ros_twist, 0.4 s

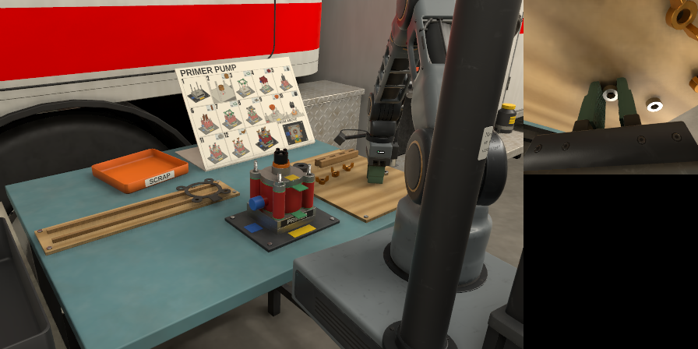R 447 -242 14, 1 0 -100, 79 -61 1, 19. Base. Camera -316 539 466, 80 -46 -39, -49 -87 1

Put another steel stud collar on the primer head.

twist: {linear: {x: -0.013, y: 0.039, z: 0.050}, angular: {x: 0.00, y: 0.00, z: 0.00}}
gripper: {position: 0.000}
cmd_vel: {linear: {x: 0.000, y: 0.000}, angular: {z: 0.000}}
